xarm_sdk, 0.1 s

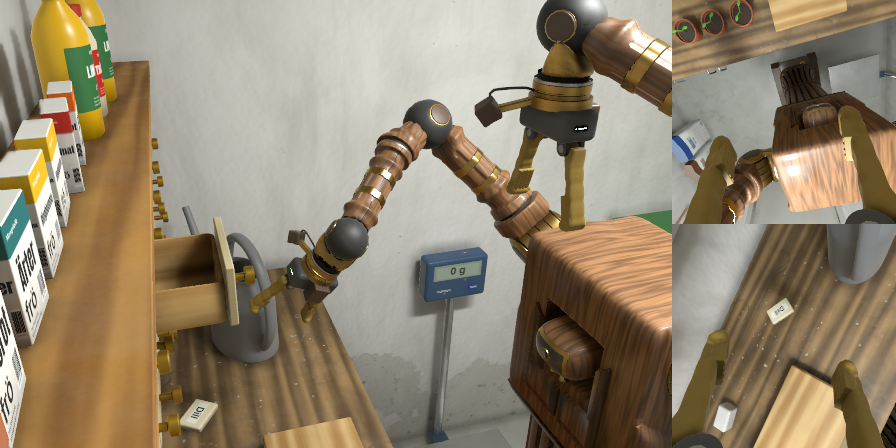R 562 -268 292, 50 -34 -80, -86 -19 -47, 100. L 289 78 620, 0 0 -100, 0 -100 0, 100. Camera 718 658 915, -25 -87 -43, -96 27 0
right.set_servo_cartesian([562.0, -268.2, 291.8, -149.7, -22.8, -90.4])
right.set_gripper_position(850)
left.set_servo_cartesian([288.6, 77.8, 620.0, -179.8, -0.1, 0.1])
left.set_gripper_position(850)

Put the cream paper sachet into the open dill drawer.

right.set_servo_cartesian([603.7, -286.1, 220.8, -151.2, -37.4, -75.5])
left.set_servo_cartesian([288.7, 77.9, 619.9, -179.8, -0.1, 0.1])
